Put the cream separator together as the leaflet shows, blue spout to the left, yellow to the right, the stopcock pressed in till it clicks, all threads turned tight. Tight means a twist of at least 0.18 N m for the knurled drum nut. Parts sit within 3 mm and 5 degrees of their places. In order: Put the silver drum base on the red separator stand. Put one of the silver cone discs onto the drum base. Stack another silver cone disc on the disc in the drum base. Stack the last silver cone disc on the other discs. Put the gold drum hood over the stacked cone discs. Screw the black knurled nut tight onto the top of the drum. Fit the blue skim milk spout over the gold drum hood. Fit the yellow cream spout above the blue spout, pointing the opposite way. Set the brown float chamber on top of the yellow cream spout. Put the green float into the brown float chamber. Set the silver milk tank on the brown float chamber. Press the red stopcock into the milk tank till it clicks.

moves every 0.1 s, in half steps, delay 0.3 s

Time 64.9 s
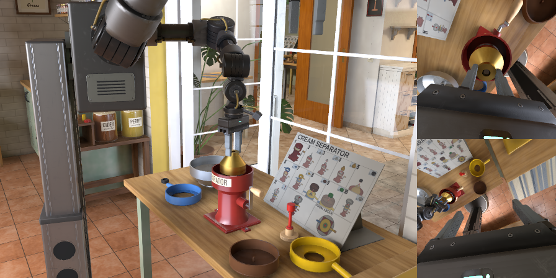C516 R558509490500600500524500403110e507441454 L524611576500600500432500427038e515512629

hold
hold
hold
L500504500500500502524
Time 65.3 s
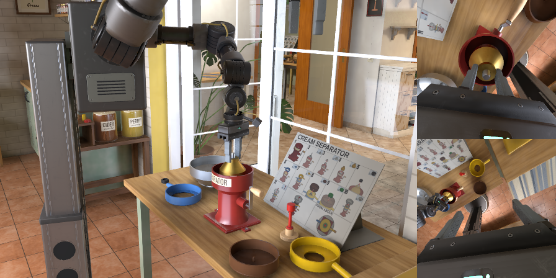C516 R558509491500600500524500403110e507441454 L524615576500600500432500427038e515516628

hold
hold
hold
hold
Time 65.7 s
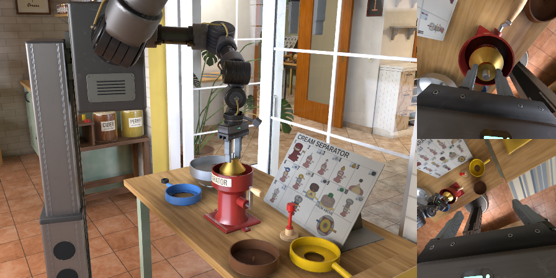C516 R558509490500600500524500403110e507441454 L524615576500600500432500427038e515516628

hold
L500494502
L500474502
L496456504
L483458523
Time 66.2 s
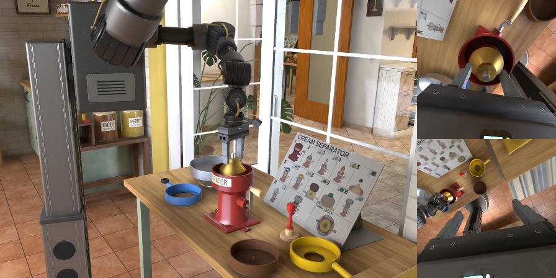C516 R558509490500600500524500403110e507441454 L524616576499600500432500427062e515516628

L466476545500500500496
L446500572e482490571
L433520588
L429534597
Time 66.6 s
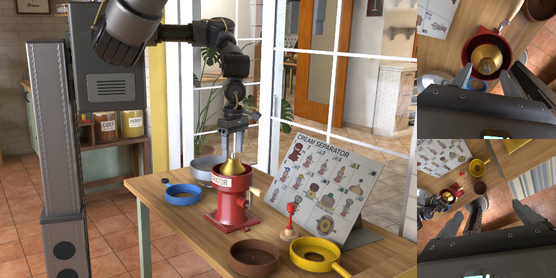C516 R558509490500600500524500403110e507441454 L523610577500600500432500427062e514512631

L429540595
L431544590
L431546588
L431548590e445536586
